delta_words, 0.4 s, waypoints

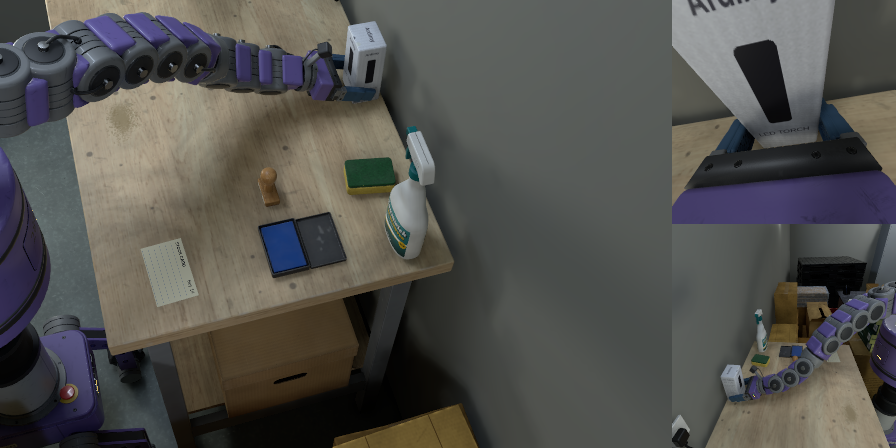R 139 1313 1203, 90 35 28, 30 0 -95, 78. Base. Camera 1347, 5 84 54, 100 -6 0

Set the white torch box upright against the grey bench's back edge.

R near 1 open 16 B500500500
